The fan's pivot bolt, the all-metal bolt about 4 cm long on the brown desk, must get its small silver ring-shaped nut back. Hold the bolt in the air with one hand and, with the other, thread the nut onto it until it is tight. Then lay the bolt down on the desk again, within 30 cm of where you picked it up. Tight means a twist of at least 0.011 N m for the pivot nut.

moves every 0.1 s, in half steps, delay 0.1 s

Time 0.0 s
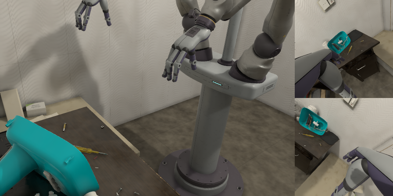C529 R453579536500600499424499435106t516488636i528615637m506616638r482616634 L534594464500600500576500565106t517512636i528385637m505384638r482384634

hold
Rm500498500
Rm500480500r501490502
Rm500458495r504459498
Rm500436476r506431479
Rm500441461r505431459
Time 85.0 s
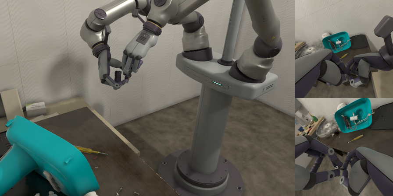C529 R492612474589544486464548420000t517542613i524557614m505532579r489527570 L490602474479596517547495588004t517460637i523441638m505439638r489469588

L498498501480596516500t501490497i500500499m500504498r500502495
L501500502479604519500i500501499
Rt502504496i500496498 L501500502479606519500t500493498i500503499m500505498r500501495
L500498500479604519500t499494498r500501495
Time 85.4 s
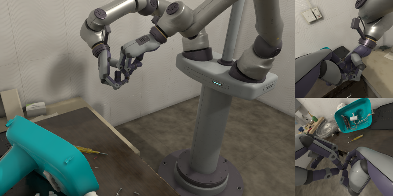C529 R492612474589544486464548420000t518542613i524557614m505532579r489527570 L490602474480597516591512540000t518457636i523441638m506439638r489471584

L504502499481606518500i500502499r500501495
L503500501481606518500t498495499r500501495
L502502499481602518500r500501495
L502502499484584516500
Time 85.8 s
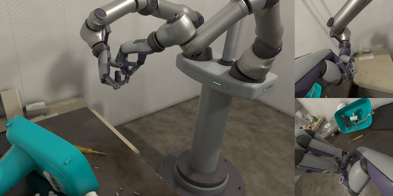C529 R492612474589544486463548420000t518542613i524557614m506532579r489527570 L490601475480597517589525462000t518457637i523442637m505439638r489472578

L502502499488562511500t498494498r500500496
Rt501505496 L501502502493534504500
hold
L498500501t498495498i500499500m500504498r500499499
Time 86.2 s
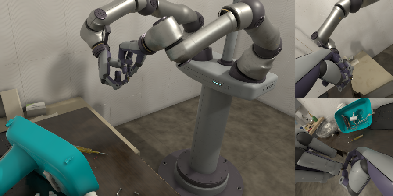C529 R492612474589544486464548420000t518542613i524557614m505532579r489527570 L491602474480597517561526425000t518457637i523443637m506439638r489472573

Lt497497499r500499501
Lt498498499m500503498r500500502
Lt500499500m500501500r500500501
Lt501500500m500499500r500501499
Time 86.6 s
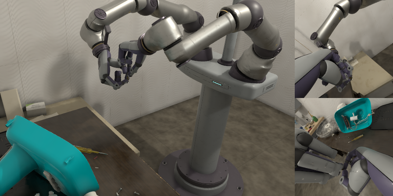C529 R492612474589544486464548420000t518542613i524557614m505532579r489527570 L491602474480597517560526424001t517458637i523442637m505439638r489471574

L500500500501496502500t501500500i500499500m500498500
L500500500503492501500t500501500i500498500m500498500
L500500500507476496500t500502500i500497500m500497500
L497500499510454490500t499506500i501494501m500495500r500500503
